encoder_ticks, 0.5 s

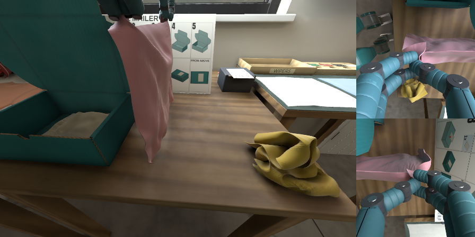R joints 107 34 -62 60 88 -102 65, 595 -73 256, 0 0 -100, 96 -28 0, 0, tips 0 -2 142, 12 5 145, -12 1 144. L joints 143 42 -105 112 -56 64 68, 364 -1 256, 0 1 -100, 96 -28 0, 0, tips 0 0 141, 12 -5 145, -12 -3 144. Torso joints 447. Base. Head -12 38. Camera 189 -18 240, 77 -16 -61, -21 -98 0
3265,2438,1340,2725,3047,884,2783,0,0,-2,142,12,5,145,-12,1,144,3680,2529,851,3321,1408,2780,2816,0,0,0,141,12,-5,145,-12,-3,144,447,0,0,2048,1911,2479

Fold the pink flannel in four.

3206,2484,1336,2796,3034,916,2789,0,0,11,134,12,-9,138,-12,-8,139,3653,2458,840,3310,1373,2730,2866,0,0,-11,135,12,8,138,-12,7,139,447,0,0,2048,1911,2479
